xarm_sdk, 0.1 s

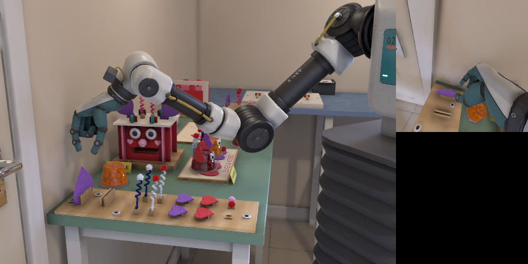R 601 -416 135, 23 13 -96, 68 -73 6, 14, tips 15 26 125, 15 67 125, 7 43 74, -10 40 66, -22 39 60. Base. Camera 823 546 434, -46 -85 -27, -88 47 0
arm.set_servo_cartesian([601.1, -415.9, 134.6, 176.4, -15.1, 43.7])
arm.set_gripper_position(127)
arm.move_thumb(14.7, 26.0, 124.6)
arm.move_index(15.1, 67.2, 125.2)
arm.move_middle(6.5, 43.4, 74.4)
arm.move_ring(-9.9, 40.0, 66.2)
arm.move_little(-21.7, 38.7, 59.9)
base.move(0.0, 0.0, 0.0)

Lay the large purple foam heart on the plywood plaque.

arm.set_servo_cartesian([602.1, -415.1, 132.1, 176.4, -15.1, 43.7])
arm.set_gripper_position(133)
arm.move_thumb(14.6, 25.4, 123.9)
arm.move_index(14.9, 67.5, 125.2)
arm.move_middle(6.5, 43.3, 74.5)
arm.move_ring(-9.8, 40.1, 65.6)
arm.move_little(-21.5, 38.7, 59.9)
base.move(0.1, 0.1, 0.0)
